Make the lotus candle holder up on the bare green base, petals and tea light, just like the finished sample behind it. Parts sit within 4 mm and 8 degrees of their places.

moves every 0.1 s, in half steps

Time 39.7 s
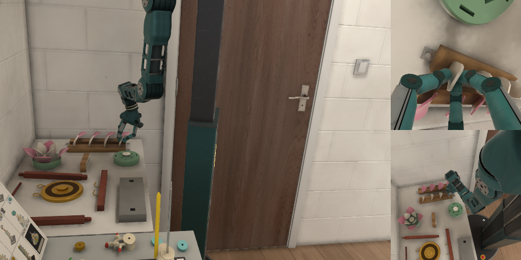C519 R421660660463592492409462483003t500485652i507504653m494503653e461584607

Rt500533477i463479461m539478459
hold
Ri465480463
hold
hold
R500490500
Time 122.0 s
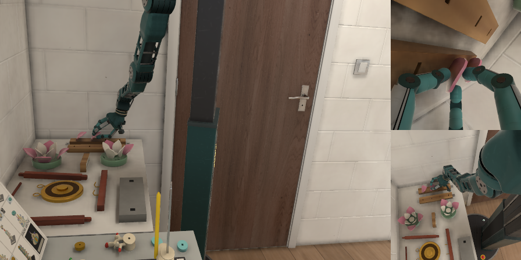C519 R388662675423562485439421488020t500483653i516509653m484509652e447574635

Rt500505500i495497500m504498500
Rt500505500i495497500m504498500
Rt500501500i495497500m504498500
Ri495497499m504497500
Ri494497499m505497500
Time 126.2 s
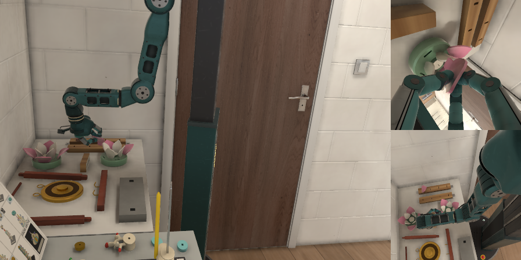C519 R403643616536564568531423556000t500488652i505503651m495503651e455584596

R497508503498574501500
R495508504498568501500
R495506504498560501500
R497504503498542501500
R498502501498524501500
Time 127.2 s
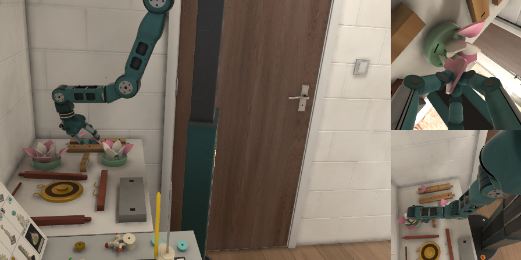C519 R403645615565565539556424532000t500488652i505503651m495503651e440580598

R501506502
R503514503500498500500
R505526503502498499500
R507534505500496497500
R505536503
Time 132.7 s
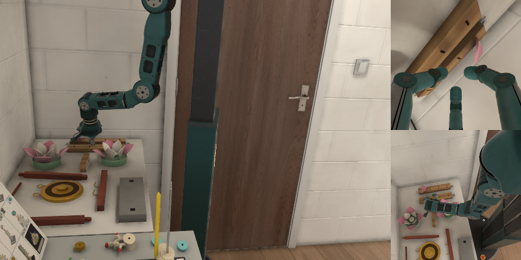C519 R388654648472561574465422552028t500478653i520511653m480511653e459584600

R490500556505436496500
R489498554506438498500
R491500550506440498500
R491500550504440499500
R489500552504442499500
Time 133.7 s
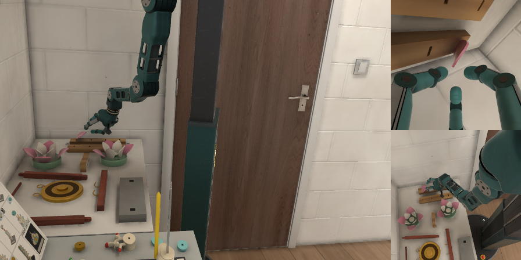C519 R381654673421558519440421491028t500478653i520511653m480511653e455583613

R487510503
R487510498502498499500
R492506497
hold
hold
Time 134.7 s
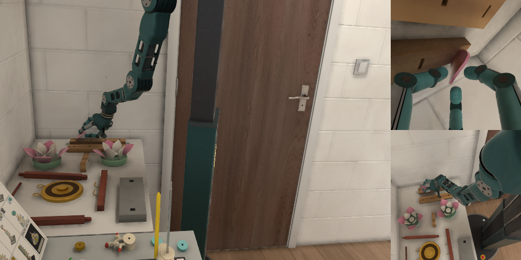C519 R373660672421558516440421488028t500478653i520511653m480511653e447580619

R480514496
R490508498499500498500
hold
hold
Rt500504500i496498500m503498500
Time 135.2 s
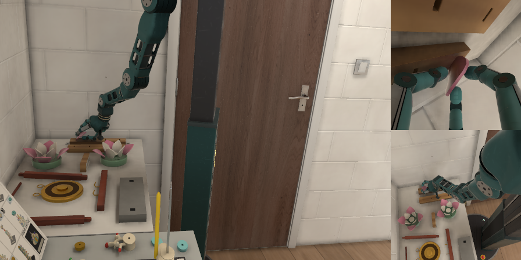C519 R370662672421559516439421489028t500478653i519511653m480511653e444578621

Rt500506500i495497500m505497500
Rt500506500i494497500m505497500
Rt500506499i494497499m505497499
Rt500506499i494497499m505497499
Rt500505500i495497500m505497500
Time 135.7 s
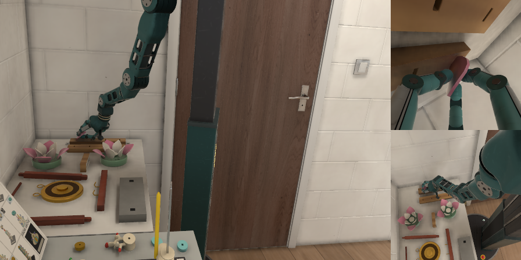C519 R370662672421559516439422489011t500486653i512507653m487507653e444578621

Rt500499500i495497500
Ri495497500m505497500
Rt500500499i494496499m506497499
Ri495497499m506497499
Rt500507497i491495495m508495495
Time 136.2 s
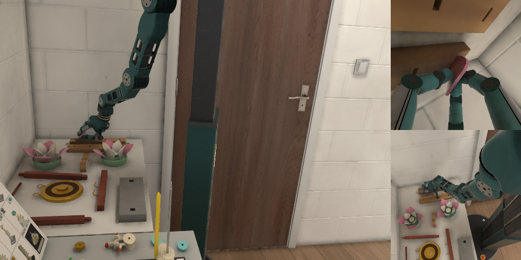C519 R370662672421559516439422489005t500485653i507504654m492504653e444578621

Rt500520489i476486481m523487482
Rt500530480i465480465m534480466
Rt500532477i463479460m536479462
hold
Ri464479462
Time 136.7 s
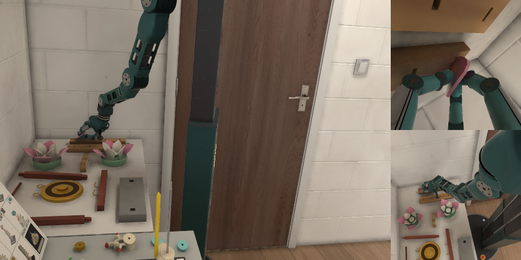C519 R370662672421559516439421489000t500488651i505503651m494503651e444578621

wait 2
R503492500
R504480499
R506464495500502500500
R509450489500506500500
R523436472500514500500
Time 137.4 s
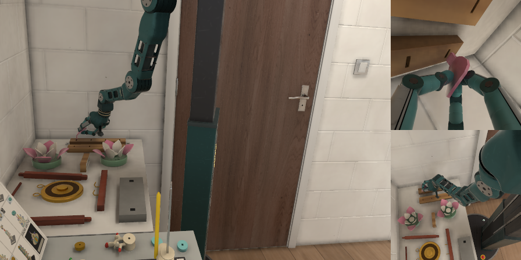C519 R371656671421559518439422490000t500488651i505503651m495503651e448581616

R542430454500524500500
R559428434500534500500
R565428423501542502500
R564440418501544502500
R560456419500546500500
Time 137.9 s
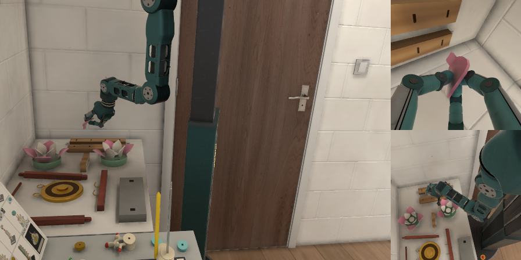C519 R386637655431560542438422509000t500488651i505503651m495503651e470585596

R551472422500546500500
R546482421500544500500
R545488417500542500500
R549492413500540500500
R555500413500538500500
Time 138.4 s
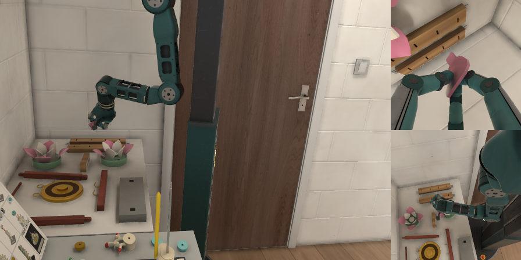C519 R400632634453560565446422532000t500488651i505503651m495503651e483583596

R562512415500538500500
R567524419500536500500
R573536422500536500500
R580546431499536498500
R585550445499532498500
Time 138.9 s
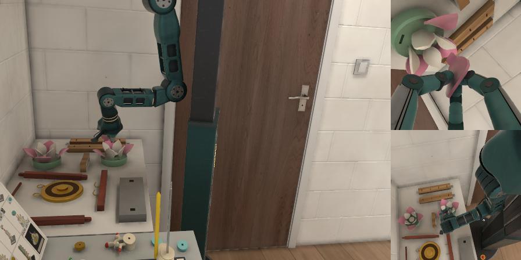C519 R417637615475559577458422546000t500488651i505503651m495503651e484583606

R572544467499524498500
R549534487497514500500
R524520498497506500500
hold
hold
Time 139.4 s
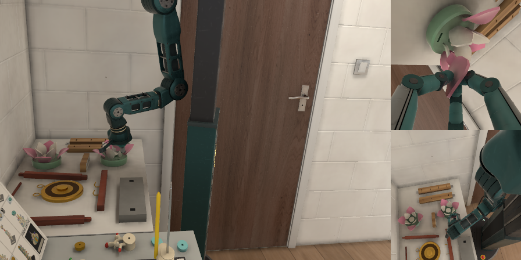C519 R430645610487559579465422552000t500488651i505503651m495503651e485582610

hold
hold
hold
R500506500
R497516503
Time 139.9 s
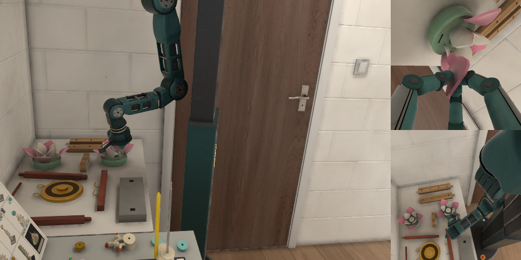C519 R430646610487560579465422553000t500488651i505503651m495503651e485582610

R497528505503500500500
R495538507506500500500
R495536507504500502500
R495530504
R498522501501500502500
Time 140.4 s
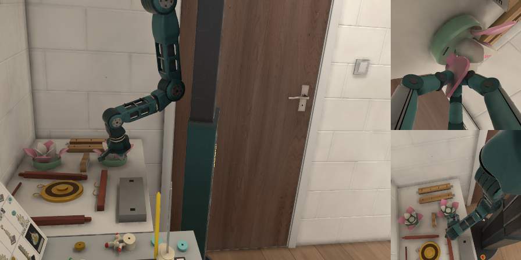C519 R429654611486557581466421550000t500488651i505503651m495503651e482583608

R500514500
R502506499
hold
R500500500
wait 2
R500502500
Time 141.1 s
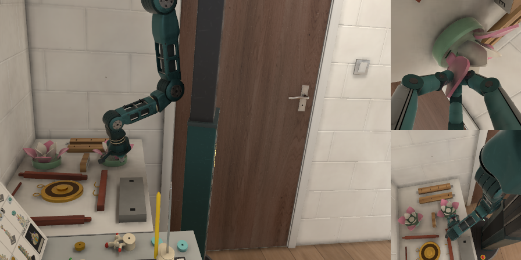C519 R429656611486557581466420550000t500488651i505503651m495503651e481583607

R500504500
R500506500
R500508500
R500510500
R500510500
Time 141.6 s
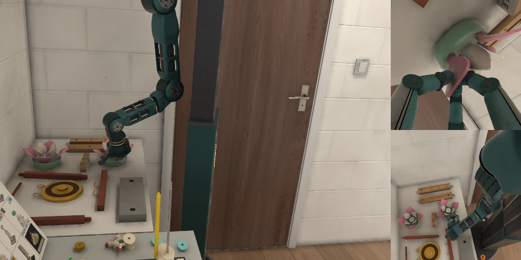C519 R429658611486556581466420550000t500488651i505503651m495503651e481583607

R500510500
R500510500
R502510499
R502510499
hold
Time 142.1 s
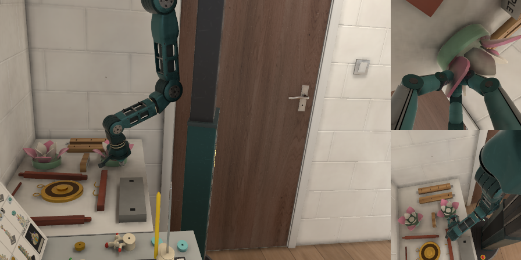C519 R429661611486556581466420550000t500488651i505503651m495503651e480583606

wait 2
Rt500528481i467481467m532481468
Rt500516491i482490484m518490485
R500502500499500498500t500500499i503501498m498501498
Rt500495501i510506501m490506501
Rt500494502i511506502m491505502
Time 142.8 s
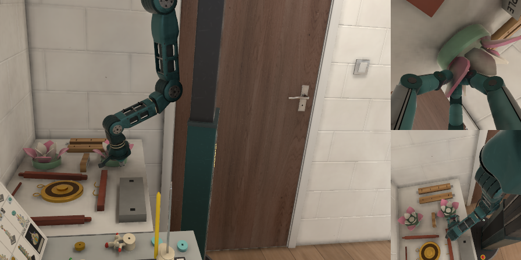C519 R429661611486557581466420550005t500485651i508504650m492505650e479583606

Ri511506503m491505503
Rt500498501i507504502
Ri502501500m499501500
Rt500501500i499499500
hold
hold
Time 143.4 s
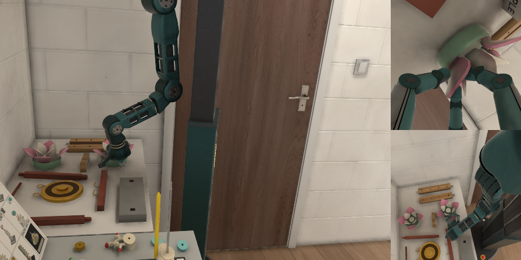C519 R429661611486557581466420550020t500482653i517510653m484509652e479583606

R503494495t500496499i503501499m496502500
R508488488
R516480476
R521472466t500497500i502501500m498501500
R521470466t500493500i506504500m494503500
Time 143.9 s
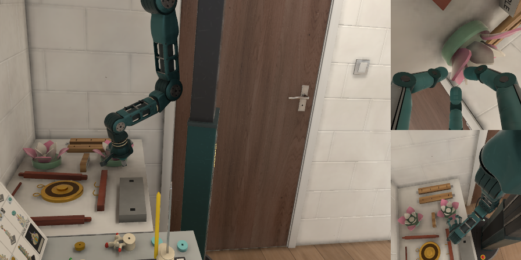C519 R433656605486557581466420550029t500477652i520511652m480511652e479583609

R516468473496500498500t500488500i511506500m490506500
R513452481488500495500t500486500i513507500m487507500
R510434484479500491500
R511422485474500488500
R511418485471500488500
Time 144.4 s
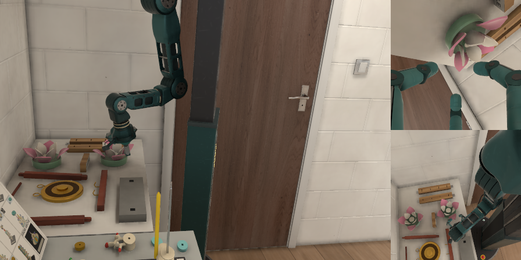C519 R436641600490571570460432562060t500462652i533519652m467519652e484582613

R508438488478500493500
R505464493489500496500
R500486497
hold
hold
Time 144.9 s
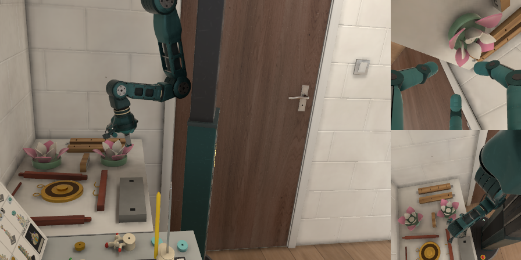C519 R437634598492576564459439567060t500462652i533519652m467519652e487581613

hold
hold
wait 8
R500500500499500498500
hold
hold
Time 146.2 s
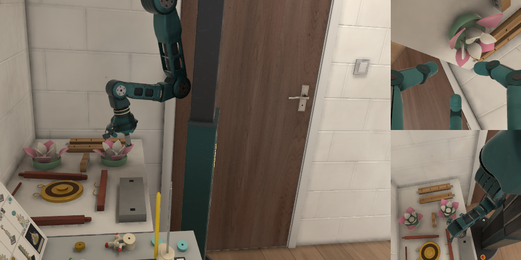C519 R437634598492576564458439568060t500462652i533519652m467519652e487581613

done
